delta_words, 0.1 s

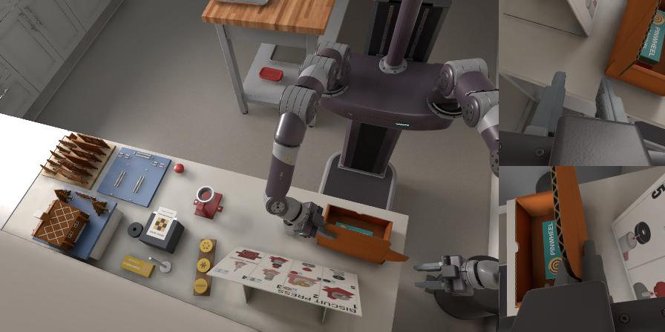R 93 1023 303, 70 66 -26, -36 0 -93, 7. L 329 1052 175, -73 68 10, 15 2 99, 35. Base. Camera 2050, -14 87 48, 99 16 0

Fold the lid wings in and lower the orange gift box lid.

R right 0 tipaway 0 close 7 L left 7 away 3 cw 1
